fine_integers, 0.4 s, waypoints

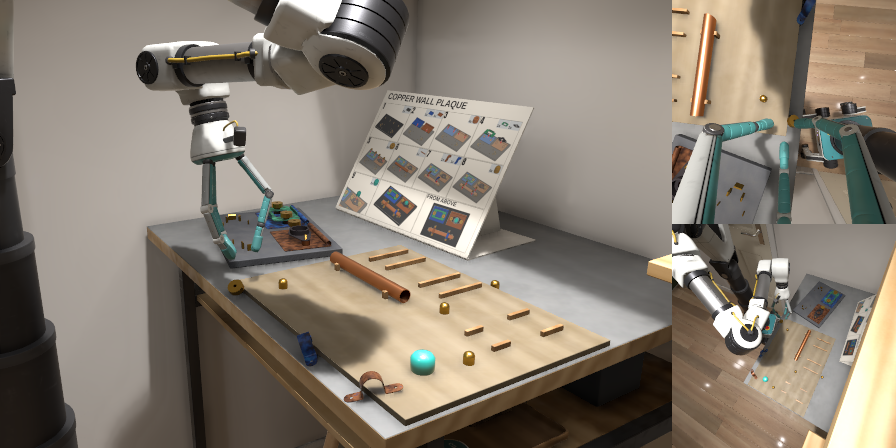R 323 -151 68, -1 -28 -96, -78 60 -17, 36, tips 0 -25 199, 21 12 199, -21 13 200. Base. Camera -274 -927 406, 69 66 -29, 69 -73 -1
32286,-15051,6842,12992,-26934,3735,3597,0,-2459,19915,2087,1226,19926,-2091,1251,19962,0,0,0

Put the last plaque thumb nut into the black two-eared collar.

29425,-16464,5073,16701,-24090,3654,3594,0,-2464,19912,2092,1236,19920,-2143,1167,19881,-13,7,-1
